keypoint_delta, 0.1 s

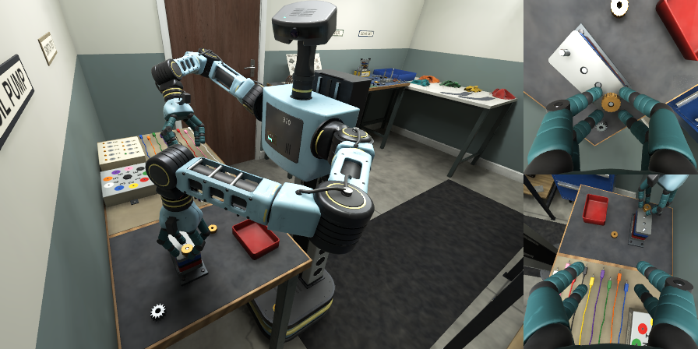R -217 336 680, 30 82 -49, -74 -12 -66, 69, tips 19 -43 131, 19 43 131, -19 43 131, -19 -43 131. L -155 459 382, 0 100 0, 99 0 -15, 21, tips 19 19 131, 19 -19 131, -19 -18 131, -19 19 131. Base. Camera 546, 3 54 84, 100 -5 0

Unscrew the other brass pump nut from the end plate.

R500500500503501503497499497t500500500i500500500m500500500r500500500 L500505500491499501509499500t500496500i500504500m500505500r500496500 B500500500
